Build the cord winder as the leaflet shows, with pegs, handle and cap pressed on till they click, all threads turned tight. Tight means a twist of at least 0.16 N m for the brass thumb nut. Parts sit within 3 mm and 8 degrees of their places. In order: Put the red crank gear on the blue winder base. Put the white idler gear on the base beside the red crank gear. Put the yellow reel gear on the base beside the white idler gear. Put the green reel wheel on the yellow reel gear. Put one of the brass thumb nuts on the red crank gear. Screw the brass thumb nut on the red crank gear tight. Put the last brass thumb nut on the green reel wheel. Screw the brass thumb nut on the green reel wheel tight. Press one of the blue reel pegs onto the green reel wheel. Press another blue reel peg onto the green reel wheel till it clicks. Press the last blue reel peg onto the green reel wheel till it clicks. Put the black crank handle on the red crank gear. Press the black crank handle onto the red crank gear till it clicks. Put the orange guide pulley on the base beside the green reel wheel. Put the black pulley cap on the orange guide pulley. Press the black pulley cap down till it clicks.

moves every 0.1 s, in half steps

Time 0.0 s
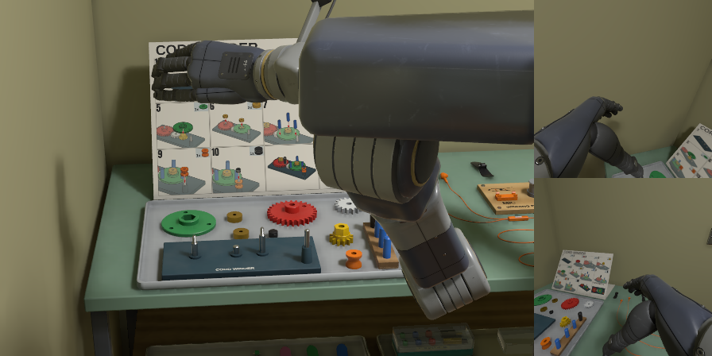C524 R599619566435572526499465594096t515488623i521606624m504606625r487607622l472604602e632648475 L479589531473553581594533511096t515512623i521394624m504394625r487393622l472396602e553641492

R501498498 L499498497
R501492498 L501494498e501496498
R501480498e500480500 L501480498e499482497
R499464497e500464500 L501462498e500464500
R499452497e501456503 L500452496e502454505
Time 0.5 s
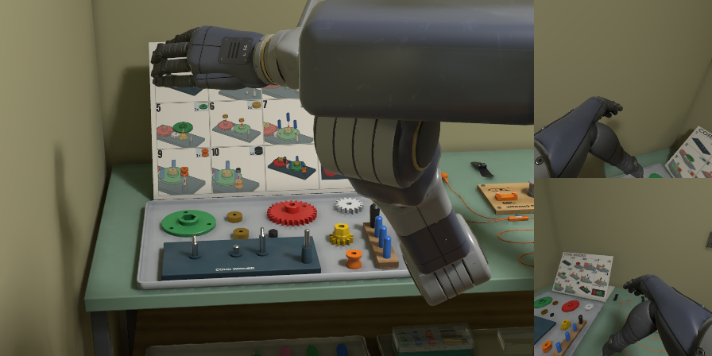C524 R599613566435572526499465594096t515488623i521606624m504606625r487607622l472604602e632644475 L479583531473553581594533511096t515512623i521394624m504394625r487393622l472396602e553637493

R499450497e500456504 L500452496e502452505
R501458498e500458500 L499458497e500462496
R501474498e500468496 L501474498e497478486
L501490498e496494488
Le499500497
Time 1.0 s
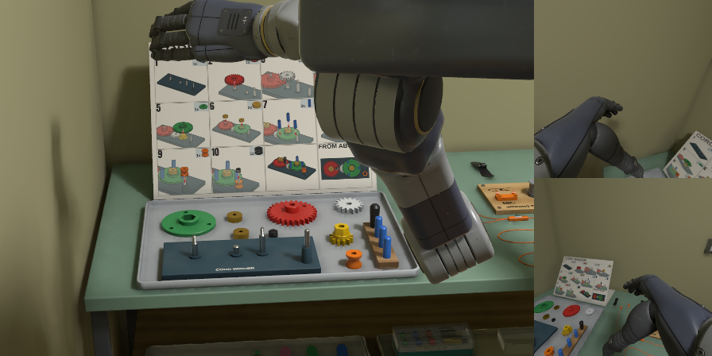C524 R599606566435572526499465594096t515488623i521606624m504606625r487607622l472604602e632635475 L479576531473553580594533511096t515512623i521394624m504394625r487393622l472396602e553628492

hold
hold
hold
B502502500
B510510500
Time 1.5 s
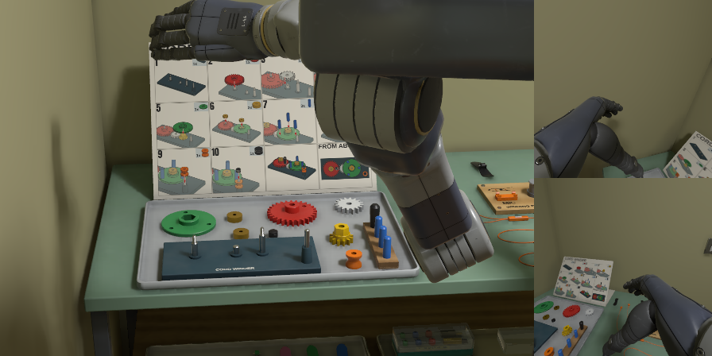C524 R599606566435571526499465594096t515488623i521606624m504606625r487607622l472604602e632635475 L479576531473552581594533511096t515512623i521394624m504394625r487393622l472396602e553628493

B520520500
R493502506 B525526500
B522523500
B513513501
hold
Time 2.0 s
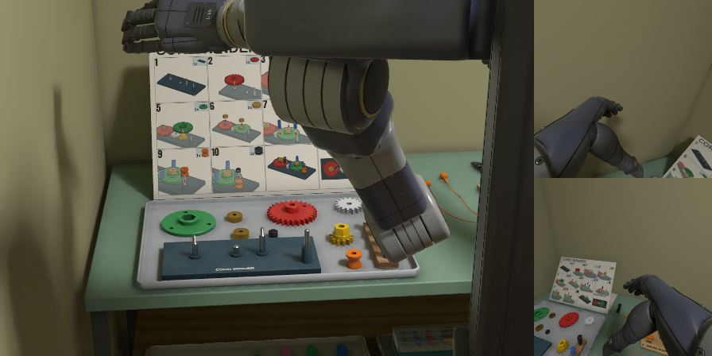C524 R588607580436572525498466594096t515488623i521606624m504606625r487607622l472604602e623635487 L468578545473554580594532510096t515512623i521394624m504394625r487393622l472396602e544628504

hold
hold
hold
hold
hold
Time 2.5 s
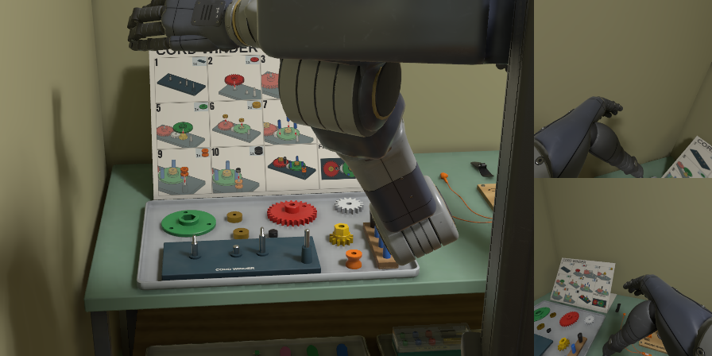C524 R590606578435572526499465594096t515488623i521606624m504606625r487607622l472604602e624635486 L470576542472553580594533511096t515512623i521394624m504394625r487393622l472396602e544628504

hold
hold
hold
hold
Lm500503500
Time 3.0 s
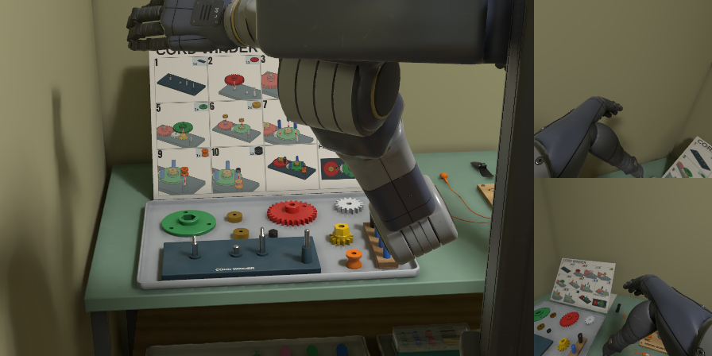C524 R590606578435572526499465594096t515488623i521606624m504606625r487607622l472604602e624635486 L470576542472553580594533511096t515512623i521394624m504394625r487393622l472396602e544628504

Li498500500m500520498r500513502l500503502
Li496500500m500547483r501546492l502524507
Li495500500m502555459r502561468l506556494
Lm503538455r502548450l507560465
Li498500500m502514468r502521459l504537454
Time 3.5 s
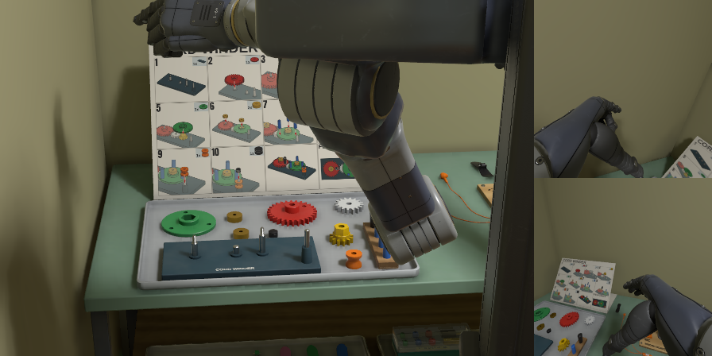C524 R590606578435572526499465594096t515488623i521606624m504606625r487607622l472604602e624635486 L470576542472553580594533511071t515512623i516396624m506455582r490459582l478460584e544628504

Ll501508468
Ll500499486
Lt500499500i500502500r500499494l501499494
L505506504498500499500t500490501i500510501
L509518515496500498500t500487501i500513501
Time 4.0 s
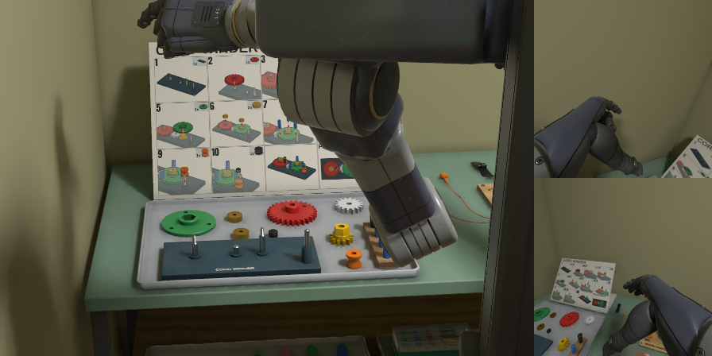C524 R590606578435572526499465594096t515488623i521606624m504606625r487607622l472604602e624635486 L471577543473554580594532510062t515506624i516402625m506456575r490460567l479461560e544629503

L517536531492498494500t500485501i500515501
L528554546489496491500t500487500i500514500
L535566558485496489500t500487500i500513500
L537572563482498490500t500487500i500512500
L538574566482498490500t500489500i500505500
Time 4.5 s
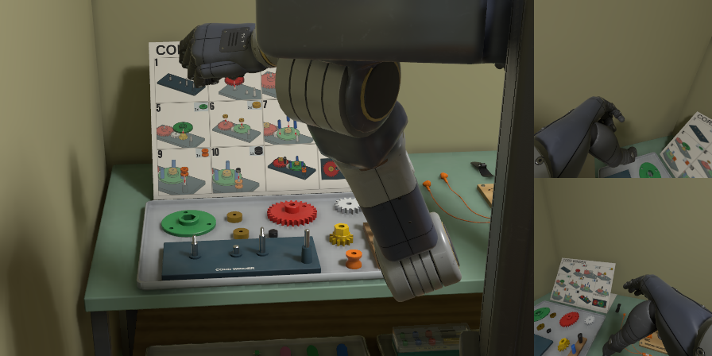C524 R590606578435572526499465594096t515488623i521606624m504606625r487607622l472604602e624635486 L479595558475566571596526509030t515485624i516423625m506456575r490460566l479461559e544635492

L538574566483496489500t500497500i500505500
L539572564483496489500t500498500
L539572564483498489500t500498500
L539572564485498489500t500494499i500506499m500500499r500500499
L536572565485496489500t500499500i499500500
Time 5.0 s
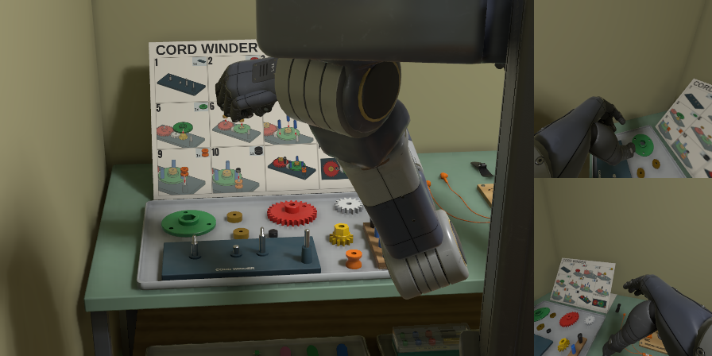C524 R590606578435572526499465594096t515488623i521606624m504606625r487607622l472604602e624635486 L490616576480578559598518509021t515479624i516429625m506456574r490460566l479461559e546634491

L536572565483496489500t500494499i500506499
L538574566483498489500t500501500i500498500
L539574564483498489500m500500501
L537574563483498489500
L537574563483498489500
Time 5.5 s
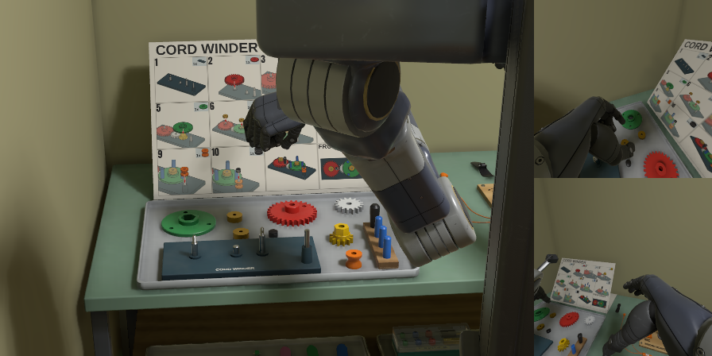C524 R590606578435572526499465594096t515488623i521606624m504606625r487607622l472604602e624635486 L500637593487588545599509510023t515479624i515427625m506456574r490460566l479461559e550627501

L535576562483496489500e506458552
L530576554483496489500e500460552
L525574545487498490500e492468546
R499498497 L519572532492500494500
L515566521
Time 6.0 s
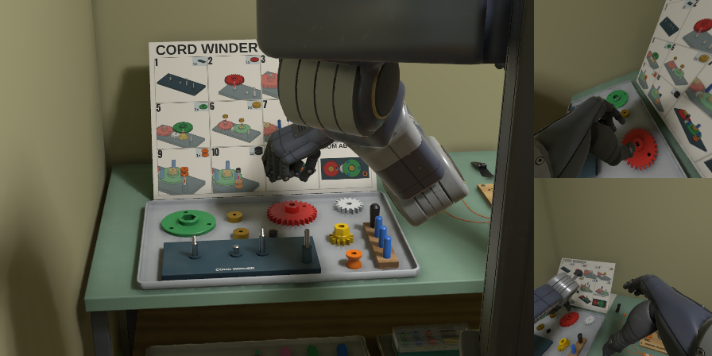C524 R590606578435572526499465594096t515488623i521606624m504606625r487607622l472604602e624635486 L508658606493594534599503512023t515480624i515427625m506456575r490460566l479461559e549619513

L510554513
L504540506501500498500
L500524500
L501510498
hold
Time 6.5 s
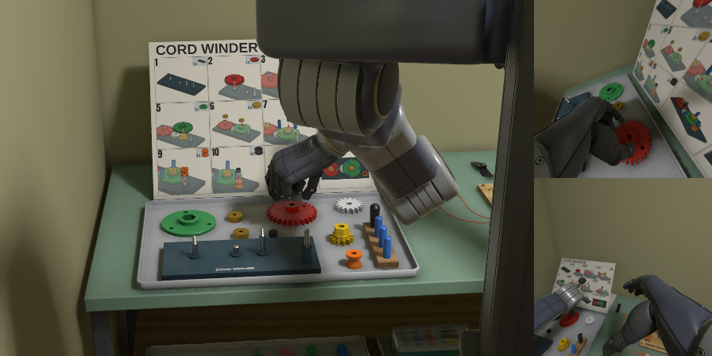C524 R590606578435572526499465594096t515488623i521606624m504606625r487607622l472604602e624635487 L509666608494594534599502512023t515480624i515427625m506456575r490460566l479461559e546619514

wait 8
L500498496
L500496496
hold
hold
hold
hold
L500500500
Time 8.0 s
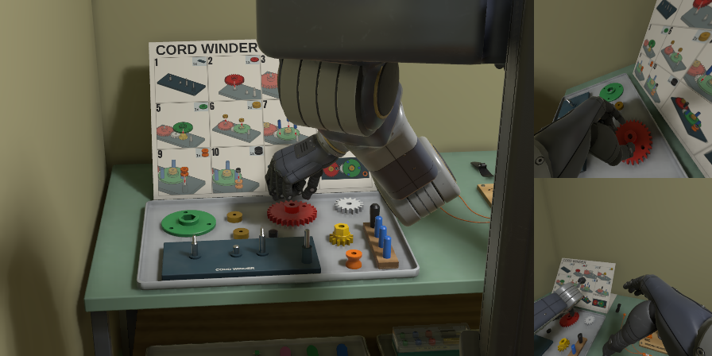C524 R590606578435572526499465594096t515488623i521606624m504606625r487607622l472604602e624635487 L509665607494594534599502512023t515480624i515427625m506456575r490460566l479461559e546619514

L499504502
L500506500
L499506497
L499506497
L499506497
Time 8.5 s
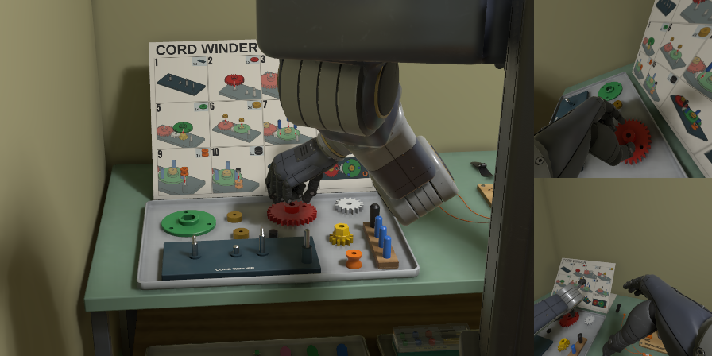C524 R590606578435572526499465594096t515488623i521606624m504606625r487607622l472604602e624635487 L509667608494594534599502512023t515480624i515427625m506456575r490460566l479461559e546619515

L499508497
L499508497
L501506498
L501506498
L499506497
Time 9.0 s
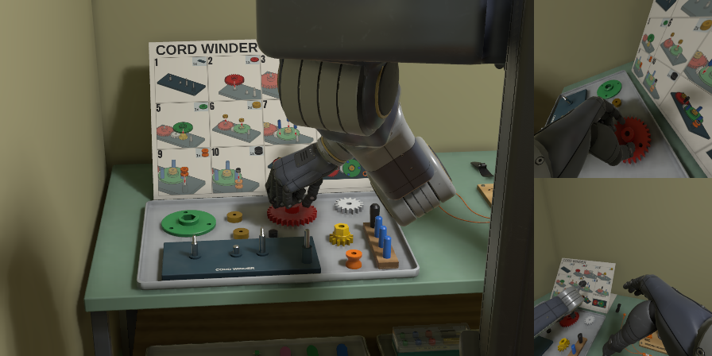C524 R590606578435572526499465594096t515488623i521606624m504606625r487607622l472604602e624635487 L509670608494594534599502512023t515480624i515427625m506456575r490460566l479461559e545619515

L499508497
L502508496
L502506496
L502510496
L499510497t499501501
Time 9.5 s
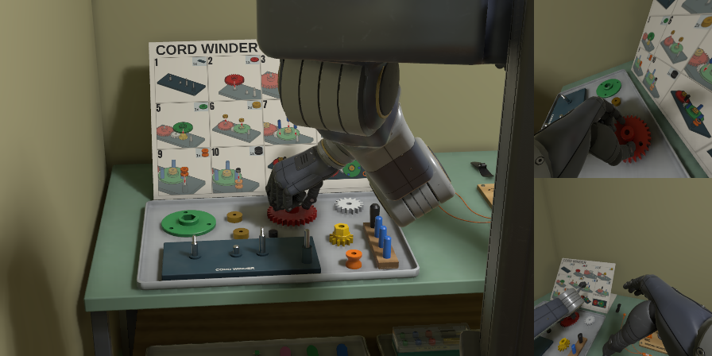C524 R590606577435572526499465594096t515488623i521606624m504606625r487607622l472604602e624635487 L509671608494594534599502512022t517479624i515427625m506456575r490460566l479461559e545620515

L499498497t498501501
hold
Lt497501500
Lt498501500
hold
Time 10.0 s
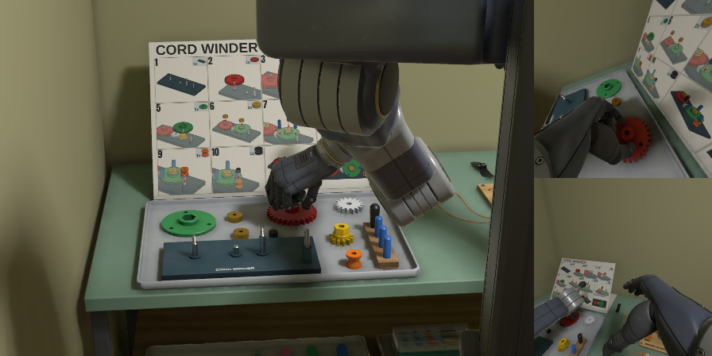C524 R590606578435572526499465594096t515488623i521606624m504606625r487607622l472604602e624635487 L509670608494594534599502512023t515480625i515427625m506456575r490460566l479461559e545620515

hold
Lt499495500i499503501
L499500497t500495500
Lt500495500i500504500
Lt500495500i500507500
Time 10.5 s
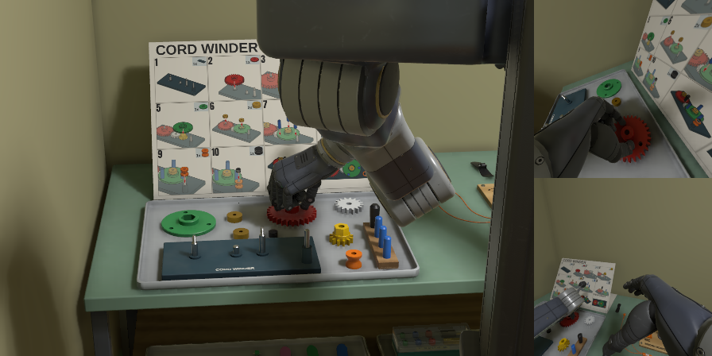C524 R590606578435572526499465594096t515488623i521606624m504606625r487607622l472604602e624635487 L509670608494594534599502512017t515476625i515430626m506456575r490460566l479461559e545620515

L499498497t500495500
Lt500500499i500506500
Lt500502500i501507500
Li501507500
Lt500494499i501505498m500500499
